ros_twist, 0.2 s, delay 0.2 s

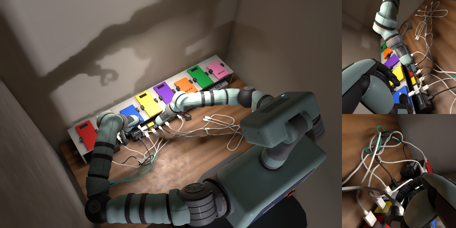R 507 78 895, 31 0 -95, -1 100 0, 3, tips 15 27 91, 16 48 92, 5 37 52. L 473 228 1042, 9 2 -100, -26 97 0, 9, tips 15 -24 90, 14 -55 92, 5 -36 62. Base. Camera -86 446 2074, 44 -32 -84, -56 -83 2

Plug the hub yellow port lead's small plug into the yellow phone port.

right_twist: {linear: {x: 0.013, y: -0.014, z: 0.001}, angular: {x: 0.02, y: 0.11, z: 0.00}}
right_gripper: {position: 0.000}
right_thumb: {thumb_x: 0.000, thumb_y: 0.000, thumb_z: 0.000}
right_index: {index_x: 0.000, index_y: 0.000, index_z: 0.000}
right_middle: {middle_x: 0.000, middle_y: 0.000, middle_z: 0.000}
left_twist: {linear: {x: 0.000, y: 0.000, z: 0.000}, angular: {x: 0.00, y: 0.00, z: 0.00}}
left_gripper: {position: 0.009}
left_thumb: {thumb_x: 0.000, thumb_y: 0.000, thumb_z: 0.000}
left_index: {index_x: 0.000, index_y: 0.000, index_z: 0.000}
left_middle: {middle_x: 0.000, middle_y: 0.000, middle_z: 0.000}
cmd_vel: {linear: {x: 0.000, y: 0.000}, angular: {z: 0.00}}
